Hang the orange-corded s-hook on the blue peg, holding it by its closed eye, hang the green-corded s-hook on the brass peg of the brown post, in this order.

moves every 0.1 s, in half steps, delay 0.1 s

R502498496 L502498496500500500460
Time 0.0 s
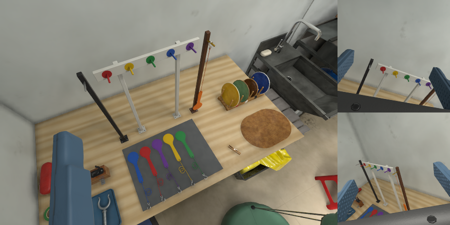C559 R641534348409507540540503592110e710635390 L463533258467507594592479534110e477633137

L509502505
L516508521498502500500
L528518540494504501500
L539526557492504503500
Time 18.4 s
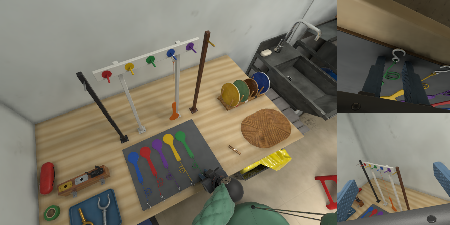C559 R641534348409507540540503592110e711634390 L534722293468584544419500441026e477633176

hold
hold
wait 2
L500486498502494498500e501494506
L500470498505488493500
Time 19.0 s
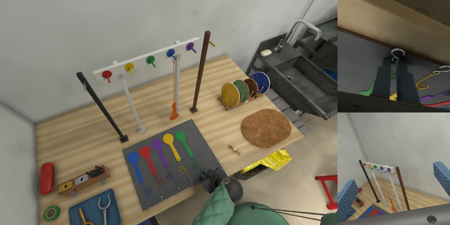C559 R641534348409507540540503592110e710634390 L533722293468584544419500441010e477633176

L502452498507480489500
L502442498509476487500
L498432504513472487500
L493430509513470485500
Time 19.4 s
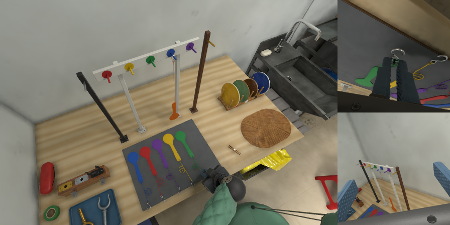C559 R641534348409507540540503592110e710634390 L533713293469585543428509431010e476631174

L491428515513468485500
L490428519513468485500
L490432523513470485500
L486430523513468485500
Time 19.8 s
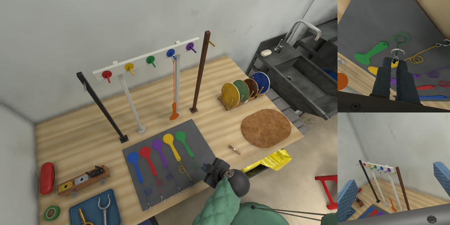C559 R641534348409507540540503592110e710634390 L532698296468584543448523418010e476630172

L486434523513468485500
L484432524513468485500
L486434525513470485500
L486432525513470485500
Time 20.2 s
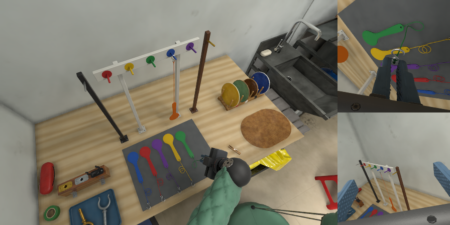C559 R641534348409507540540503592110e710634390 L528684302468584543473535411010e476629174

L484434526513468485500e502488524
L485432528513468485500
L485434530513468485500
L483436528513468485500
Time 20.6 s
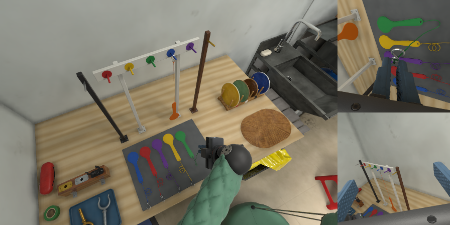C559 R641534348409507540540503592110e710634390 L525669309468584543499545411010e476626178

L483436530515470487500
L483434530515468485500
L483436530513468485500
L483438532513470485500
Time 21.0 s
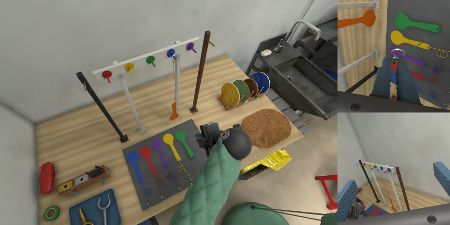C559 R641534348409507540540503592110e710634390 L521656316468584544526552418010e477624183

L483438534513470487500
L481436534513468485500
L483438532513470485500
L483440532515470487500
